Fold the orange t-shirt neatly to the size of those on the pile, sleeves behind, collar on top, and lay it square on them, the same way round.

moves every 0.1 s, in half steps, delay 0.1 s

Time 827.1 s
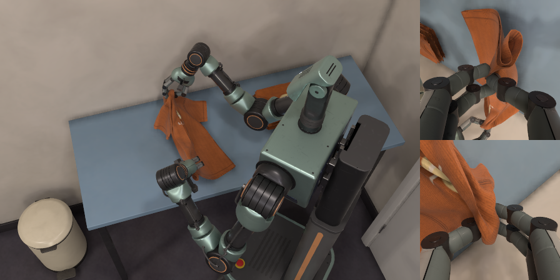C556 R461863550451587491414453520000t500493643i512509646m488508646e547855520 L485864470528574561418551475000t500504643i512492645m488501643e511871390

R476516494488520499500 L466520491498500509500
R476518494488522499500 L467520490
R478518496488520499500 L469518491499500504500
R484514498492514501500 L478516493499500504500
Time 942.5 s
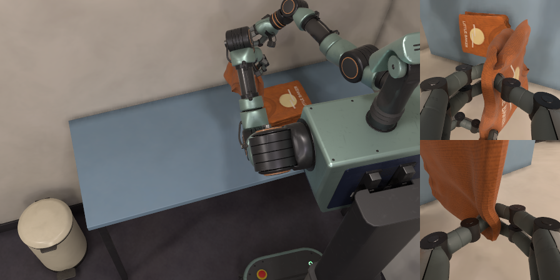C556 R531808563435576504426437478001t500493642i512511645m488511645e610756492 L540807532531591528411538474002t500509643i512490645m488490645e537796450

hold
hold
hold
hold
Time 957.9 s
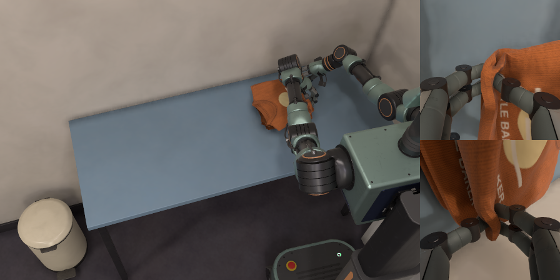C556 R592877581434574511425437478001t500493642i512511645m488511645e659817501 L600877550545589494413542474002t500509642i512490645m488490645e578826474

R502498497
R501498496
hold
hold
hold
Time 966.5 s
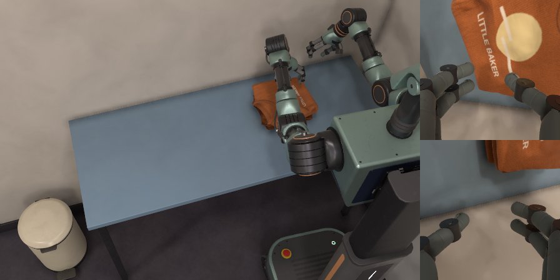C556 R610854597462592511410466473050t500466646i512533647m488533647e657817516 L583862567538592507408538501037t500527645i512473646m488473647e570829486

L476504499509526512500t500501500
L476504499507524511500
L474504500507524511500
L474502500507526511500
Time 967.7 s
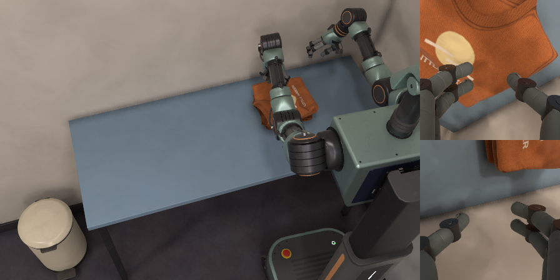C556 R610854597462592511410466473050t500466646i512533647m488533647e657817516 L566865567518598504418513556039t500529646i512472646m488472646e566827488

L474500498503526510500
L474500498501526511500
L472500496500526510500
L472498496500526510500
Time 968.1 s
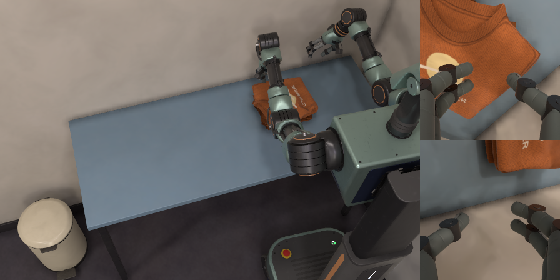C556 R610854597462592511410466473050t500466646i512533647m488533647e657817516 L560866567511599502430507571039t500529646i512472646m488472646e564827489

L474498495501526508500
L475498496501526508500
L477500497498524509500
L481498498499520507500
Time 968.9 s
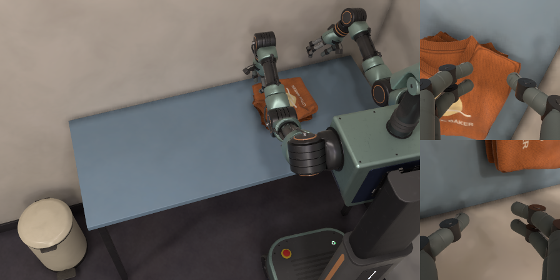C556 R610854597462592511410466473050t500466646i512533647m488533647e657817516 L550866566501600499455502589039t500529646i512472646m488472646e562825490

hold
L501502498501500498500t500501500i500499500m500498500
L503508500501502496500
L503516500502504494500m500499500
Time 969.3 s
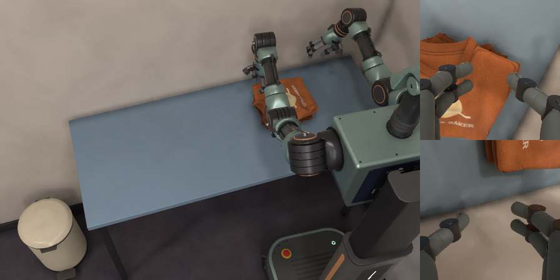C556 R610854597462592511410466473050t500466646i512533647m488533647e657817516 L550866566501600499455501589040t500529646i512472646m488472646e562825490

L503520500502504491500i500499500
L503526500502504491500
L504528501502504491500
L504528501503506490500
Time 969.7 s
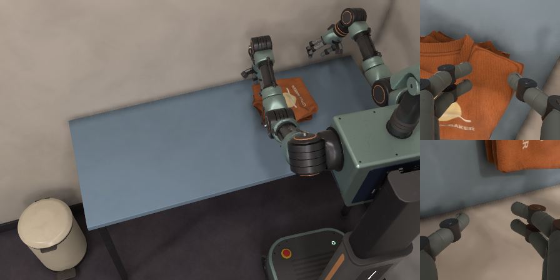C556 R610854597462592511410466473050t500466646i512533647m488533647e657817516 L551872567507600500458503591042t500530646i512471646m488471646e560826489

L504526501503506490500
L503524500502504491500
L503520500502504494500
L503516500502502494500
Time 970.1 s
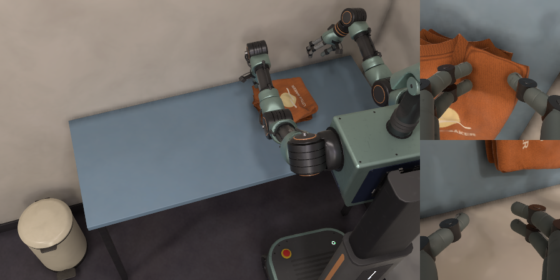C556 R610854597462592511410466473050t500466646i512533647m488533647e657817516 L552878567514599501462504592042t500530646i512471646m488471646e558827488

L504514498502502494500
L503510500501502496500
L501506498
R501498498 L502506497500502497500
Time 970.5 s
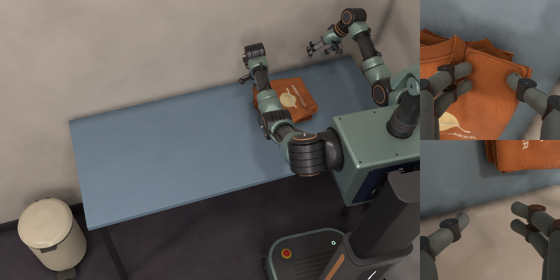C556 R610854597462592511410466473050t500466646i512533647m488533647e657817516 L552880568517599502463505593041t500529645i512471646m488471646e557827488

L504508498t500502500
hold
Lt500501500
L504506498t500495499i500504499m500505499
L503506500t500487497i500510498m500510498
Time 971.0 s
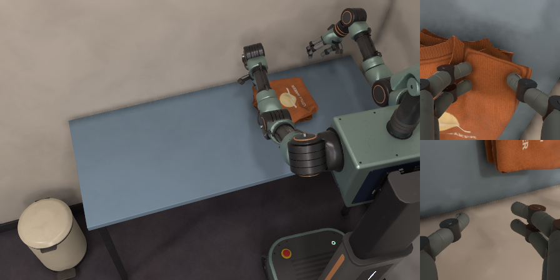C556 R610854597462592511410466473050t500466646i512533647m488533647e657817517 L552880568518598502464504593041t500529645i512471646m488471646e556826488

L502506501t500479494i500516496m500516496
Lt500478492i500518495m500518495
L500504500497500500500t500483494i500515496m500516496
Lt500492498i500510498
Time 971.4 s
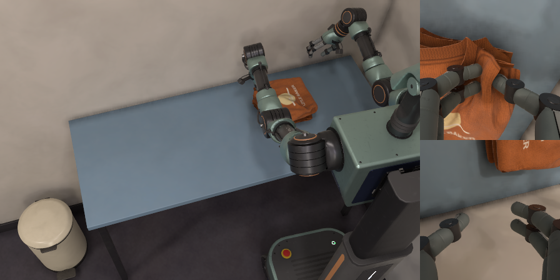C556 R611854597462592511410466473050t500466646i512533647m488533647e657817517 L552881569518598501464505593007t500509639i512485642m488484643e556825489

L499500502t500499502i500504501m500506500
L499500502498500499500t500502503i500501502m500503501
Lt500504503i500500502m500502501
Lt500504503m500501501
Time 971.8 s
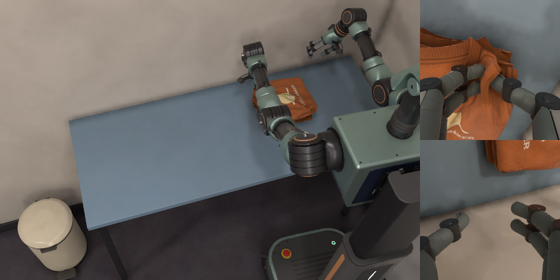C556 R611853597462592511410466473050t500466646i512533647m488533647e657817517 L552881569519598500464507593006t500509641i512487644m488485645e556823490

Li500499501
Lt500503502m500501500
Lt500503502i500498501m500500501
Lt500503502
hold
Lt500503501
L500502500t500505501i500498501m500499500
L499500502m500500501
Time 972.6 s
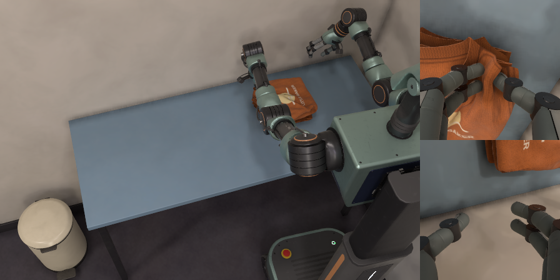C556 R611854597462592511410466473050t500466646i512533647m488533647e657817517 L552880569519598500464507593010t500512644i512486645m488484646e556823491

L499500502497500500500i500499501
L500500503t500499501i500502501m500504500
L499500504498500499500i500503501m500506500
L499502504498500499500t500498501i500504500
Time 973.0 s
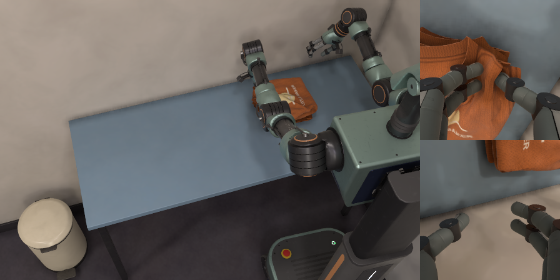C556 R611854597462592511410466473050t500466646i512533647m488533647e657817517 L552880570519598498464509593013t500514644i512484647m488483647e555820492

Lt500497501i500505500m500507499
L500502500t500497501i500506500m500508499
Lt500497501
Lt500496500i500507499m500508499
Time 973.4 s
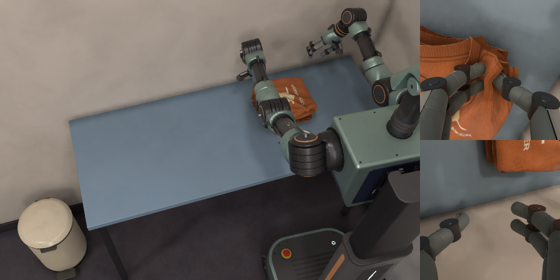C556 R611854597462592511410466473050t500466646i512533647m488533647e657817517 L551880571520598498465510593006t500511645i512488647m488487648e555818494

Lt500495500i500507499m500503499
Lt500499499i500507499
L500502497t500498499i500503499m500505498
L500498497t500489495i500510495m500513495
L500494497t500480490i500517492m500520492
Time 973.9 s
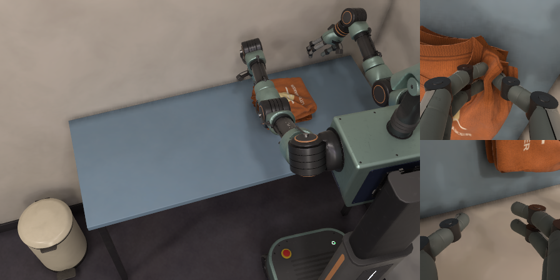C556 R611854597462592511410466473050t500466646i512533647m488533647e657817517 L551880571520598498465509593005t500510646i512490648m488487648e555818494

L500488497t500475486i500521490m500524489
L501482496
L501480496
L501482496i500520490
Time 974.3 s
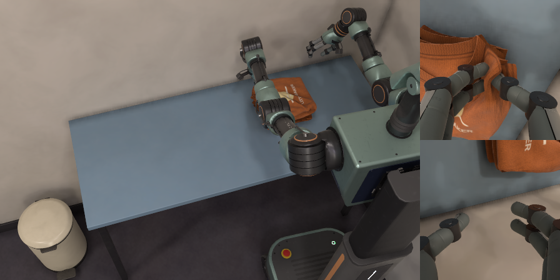C556 R610854597462592511410466473050t500466646i512533647m488533647e657817516 L551877571520598498465509593001t500509645i512491647m488490648e555818494

L502484497
L502488497
hold
L500494497
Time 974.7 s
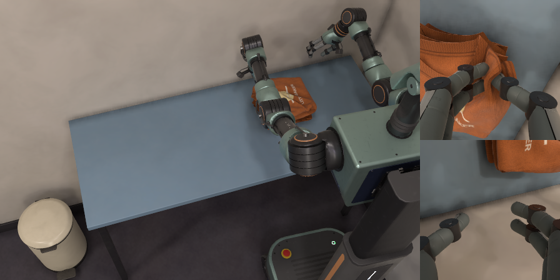C556 R610854597462592511410466473050t500466646i512533647m488533647e657817516 L552875571520598498465509593001t500509645i512491647m488490648e555818494

hold
hold
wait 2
L500500500
L499502502502498501500
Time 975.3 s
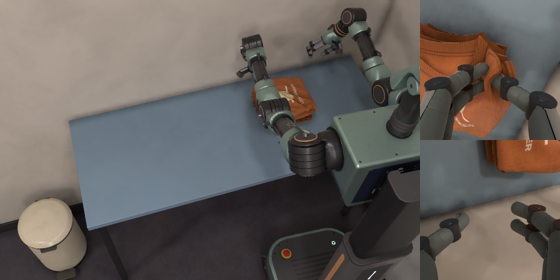C556 R610854597462592511410466473050t500466646i512533647m488533647e657817516 L551875571520598498464509593001t500509645i512491647m488490648e555818494

L498504503502496501500
L499508504504496501500
L499510504504496501500
L500512503503496500500
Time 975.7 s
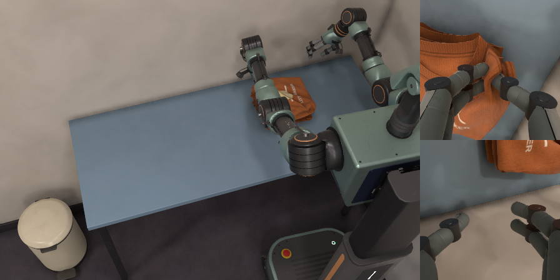C556 R610854597462592511410466473050t500466646i512533647m488533647e657817516 L551877573519598500462507592001t500509645i512491647m488490648e555818494

L499508502502496501500
L500506500502496501500m500522489
L500502500t500483491i500514493m500515493
L500498500503498500500t500494497i500505497m500506497
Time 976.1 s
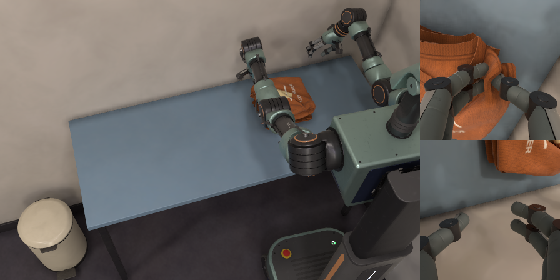C556 R610854597462592511410466473050t500466646i512533647m488533647e657817516 L551879574519598501460506591001t500509645i512491647m488490648e555817494

L499494504504496501500t500510500i500491499m500492499
L498496506t500504500i500497500m500499499
L499494507502498501500t500513500i500488500m500491499
L498494506502498501500t500505500i500496500m500496499
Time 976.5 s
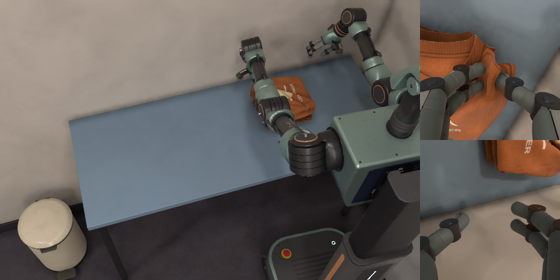C556 R610854597462592511410466473050t500466646i512533647m488533647e657817516 L550879576518598503458505591011t500514645i512487647m488486647e554817495

L498494506502496501500t500511500i500489500m500489500
L497492508t500503500i500496500m500496500
L497490508503498500500t500507500i500492500m500493500
L498490506503498500500t500504500m500496500
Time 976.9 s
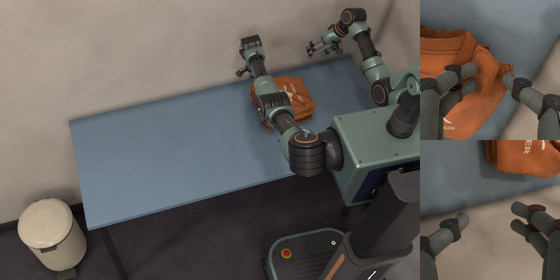C556 R610854597462592511410466473050t500466646i512533647m488533647e657817516 L549878578518598504456504590029t500524645i512478647m488478647e554813497

L498488506502498501500
L499484504
L502480501
L501476498
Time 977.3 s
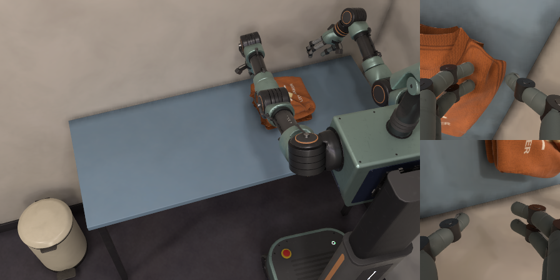C556 R610854597462592511410466473050t500466646i512533647m488533647e657817516 L549875580517598506455503589037t500527646i512473647m488474646e553810498

L503470492
L504466485
L506464479
L506464476
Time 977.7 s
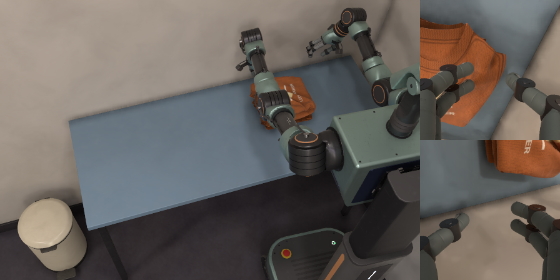C556 R610854597462592511410466473050t500466646i512533647m488533647e657817516 L549869579517598506455503589037t500527646i512473647m488474646e554812497

L506468472
L507470468
L508478471
L507484475
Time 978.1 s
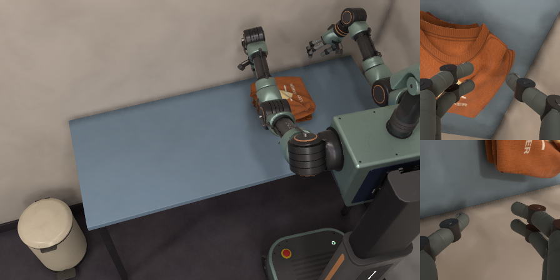C556 R610854597462592511410465473050t500466646i512533647m488533647e657817516 L550863574517598506455502589037t500528646i512473647m488474646e555819493

hold
L502496494
hold
hold
L500504503t500501500m500499500
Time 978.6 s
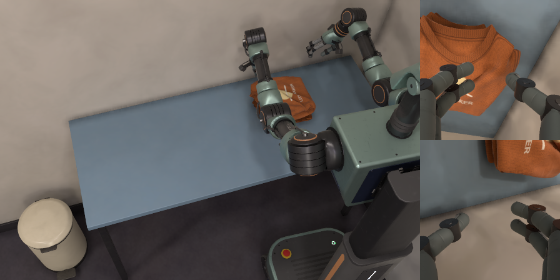C556 R610854597462592511410466473050t500466646i512533647m488533647e657817516 L551862571517598506455503589037t500528646i512473647m488474646e556822491

L498510509
L496518512499500502500
L495526514499500504500
L497532513499500504500
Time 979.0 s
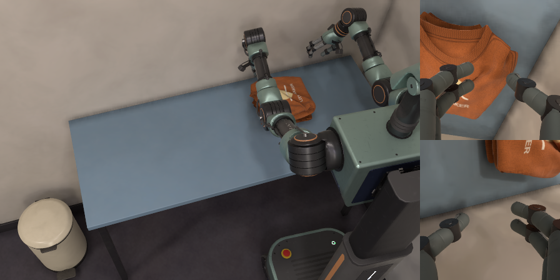C556 R610854597462592511410466473050t500466646i512533647m488533647e657817516 L550865574516599505455503589038t500528646i512473647m488473647e556820493

L499534512499500504500
L498534506498500503500
L499534504498500503500
L499530502499500504500
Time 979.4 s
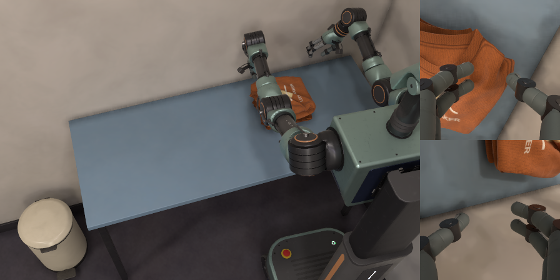C556 R611854597462592511410466473050t500466646i512533647m488533647e657817516 L550873576514599503455504589038t500528646i512473647m488473647e556816495

L500524500
L502520497499500502500
L501516496499500502500
L501510496
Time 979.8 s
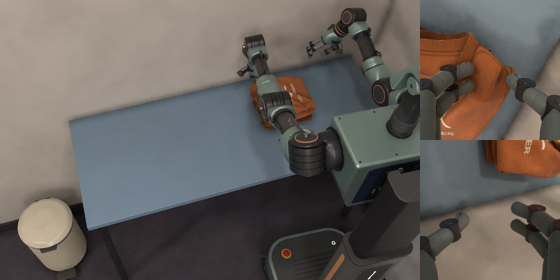C556 R610854597462592511410466473050t500466646i512533647m488533647e657817516 L550879577512599501455504589038t500528646i512473647m488473647e556813497

L501506496
L501504496
L499504494499500502500
L501504493t500495499i500504500m500503500
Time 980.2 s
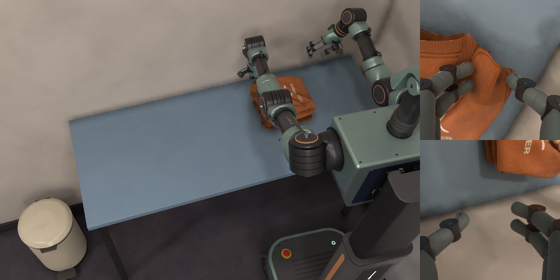C556 R611854597462592511410466473050t500466646i512533647m488533647e657817516 L550880577512599501455504589038t500528646i512473646m488473646e556811498

Lt500496500i500503500
L502502491t500495499i500504500m500503500
L500502490t500489497i500509498m500509498
L500502490t500499500i500501500m500500501
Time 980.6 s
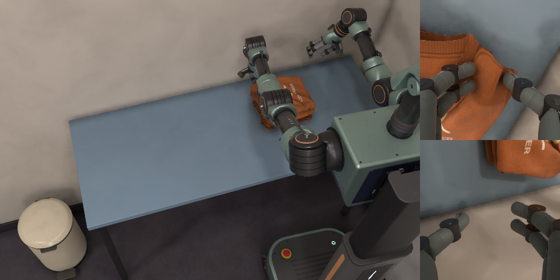C556 R611854597462592511410465473050t500466646i512533647m488533647e657817516 L550880577511599501455504589031t500524645i512476646m488476646e556811498

L500502490500500500500t500494499i500505499m500505499
L500500490t500487496i500511497m500511497
L500500490498500499500t500478490i500517494m500517494
L502500491t500481492i500516495m500516495
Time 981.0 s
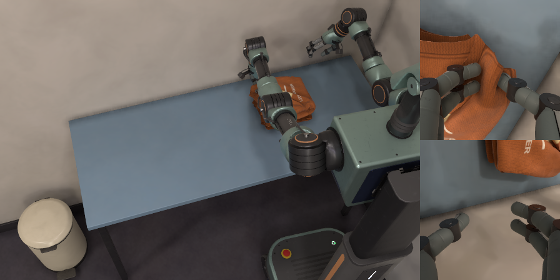C556 R611854597462592511410466473050t500466646i512533647m488533647e657817516 L550880575512599500455505589011t500512642i512484644m488483644e556814497

L501498493t500488495i500512497m500513497
L502498491t500488495i500510497
L502498491497500500500t500487494i500511496m500513496
L503498490t500486494i500512496m500514495
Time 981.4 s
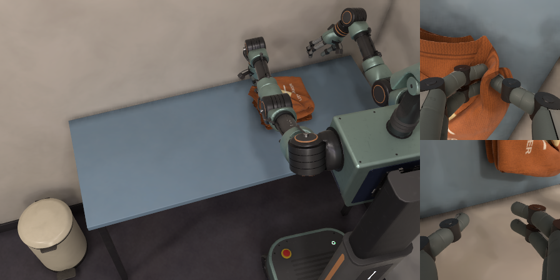C556 R611854597462592511410466473050t500466646i512533647m488533647e657817516 L550881575512599500455506589002t500508641i512490644m488487644e556815496

L502498491500500500500
L502500491t500485493
L502498491t500484492i500513494m500515494
hold
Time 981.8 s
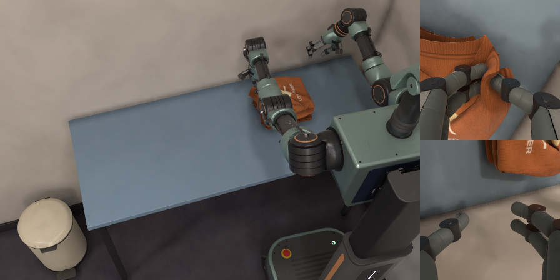C556 R610854597462592511410466473050t500466646i512533647m488533647e657817516 L550880574512599499455506589002t500508642i512490645m488488645e556816495

hold
L502500494
hold
hold
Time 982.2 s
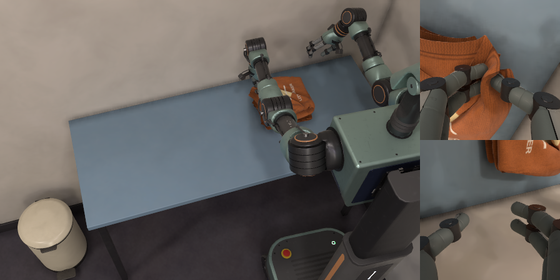C556 R610854597462592511410466473050t500466646i512533647m488533647e657817516 L551880574512599499455506589002t500508642i512490645m488488645e556817495

L501498496
L501496496
L501492496
L501486493
L503482490
L503480487t500484492
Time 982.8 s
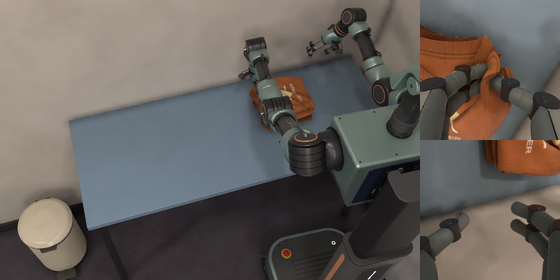C556 R610854597462592511410466473050t500466646i512533647m488533647e657817516 L551879573512599499455506589002t500508642i512490645m488488645e557818495

L503480487
L503482487i500514494
L504486488
Lm500516493
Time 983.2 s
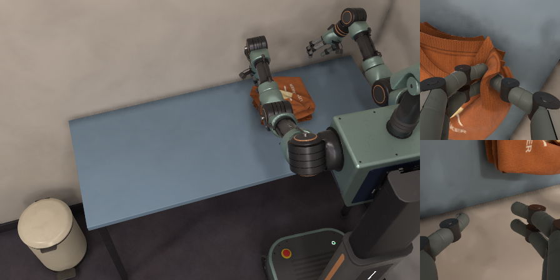C556 R610854597462592511410466473050t500466646i512533647m488533647e657817516 L551876571512599499455506589002t500508642i512490645m488488645e557821492

L501496496
Lt500483491
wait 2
L501496493
L503496490
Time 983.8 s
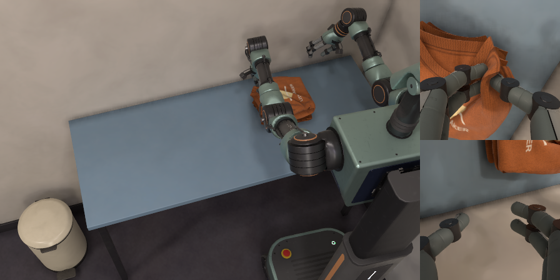C556 R610854597462592511410466473050t500466646i512533647m488533647e657817516 L551875570512599499455506589002t500508642i512490645m488488645e558822492

L504496485
L505496481
L504496478
L504496478
